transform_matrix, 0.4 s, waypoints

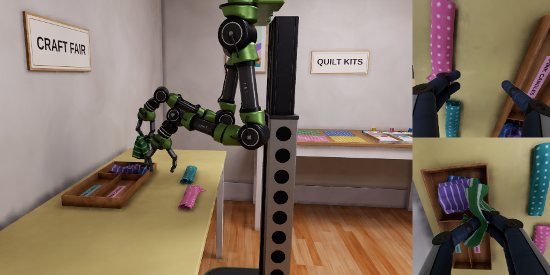R 533 -151 1010, 7 0 -100, -100 3 -7, 0, tips 0 -9 144, 12 4 146, -12 3 146. L 396 122 926, 0 0 -100, 100 7 0, 73, tips 0 46 146, 12 -45 147, -12 -45 146. Base. Camera 110 1533 1326, 7 -98 -18, -100 -7 1
right matrix: -0.029 -0.997 0.070 0.533 -1.000 0.030 0.001 -0.151 -0.003 -0.069 -0.998 1.010; gripper: 0.000; thumb: 0.000 -0.009 0.144; index: 0.012 0.004 0.146; middle: -0.012 0.003 0.146
left matrix: -0.073 0.997 -0.003 0.396 0.997 0.073 -0.002 0.122 -0.002 -0.004 -1.000 0.926; gripper: 0.073; thumb: 0.000 0.046 0.146; index: 0.012 -0.045 0.147; middle: -0.012 -0.045 0.146
base: 0.000 0.000 0.000

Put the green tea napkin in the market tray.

right matrix: -0.032 -0.999 0.009 0.552 -0.999 0.032 -0.004 -0.160 0.003 -0.009 -1.000 0.946; thumb: 0.000 0.004 0.138; index: 0.012 -0.007 0.140; middle: -0.012 -0.009 0.140
left matrix: -0.073 0.997 -0.003 0.396 0.997 0.073 -0.003 0.122 -0.003 -0.004 -1.000 0.926; gripper: 0.074; thumb: 0.000 0.047 0.145
